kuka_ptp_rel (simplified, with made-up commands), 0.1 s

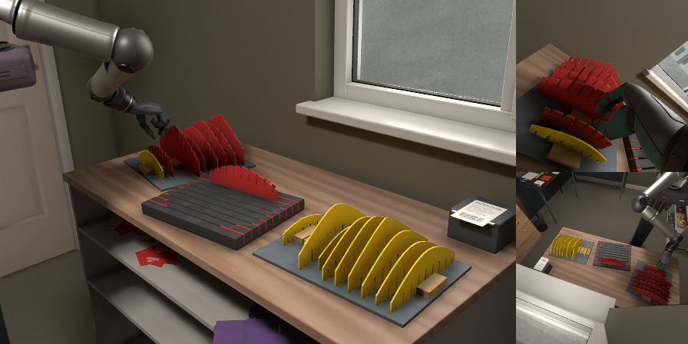R joints 36 111 58 103 6 -74 -71, 548 112 127, 24 -4 -97, 96 -16 24, 9, tips 15 35 124, 23 59 125, 6 59 125, -10 40 66, -21 39 59. Torso joints 932. Base. Camera -291 -1329 632, 61 70 -37, 75 -67 -4

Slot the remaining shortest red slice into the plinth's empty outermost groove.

PTP_REL {A1 -0.79, A2 0.18, A3 -1.22, A4 -1.19, A5 -0.45, A6 0.62, A7 1.56}
GRIP(9.0)
